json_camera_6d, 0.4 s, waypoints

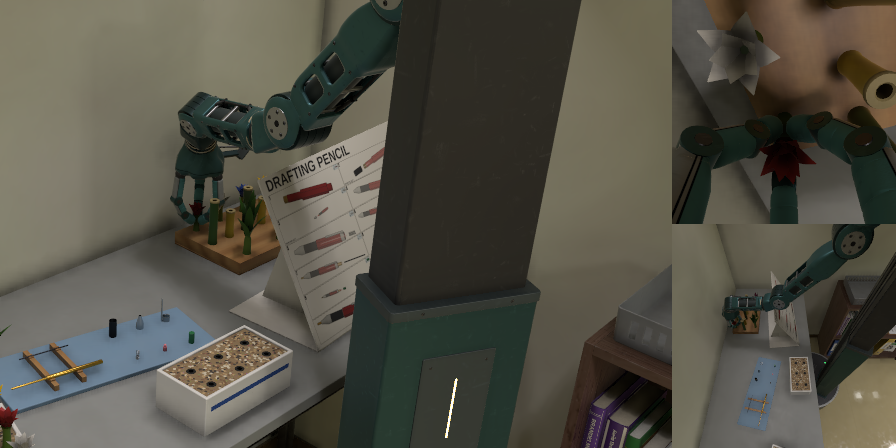R -267 -16 2129, -10 90 43, 6 43 -90, 6, tips 0 -10 152, 10 6 152, -11 6 152. Base. Camera 988, 10 -90 -43
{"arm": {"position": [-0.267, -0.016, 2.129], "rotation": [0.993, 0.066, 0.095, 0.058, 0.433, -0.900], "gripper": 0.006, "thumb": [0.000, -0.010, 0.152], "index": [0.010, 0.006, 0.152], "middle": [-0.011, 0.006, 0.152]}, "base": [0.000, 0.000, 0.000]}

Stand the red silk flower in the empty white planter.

{"arm": {"position": [-0.266, -0.024, 2.125], "rotation": [0.993, 0.065, 0.095, 0.058, 0.433, -0.900], "gripper": 0.000, "thumb": [0.000, -0.004, 0.149], "index": [0.004, 0.002, 0.148], "middle": [-0.003, 0.002, 0.148]}, "base": [0.000, 0.000, 0.000]}
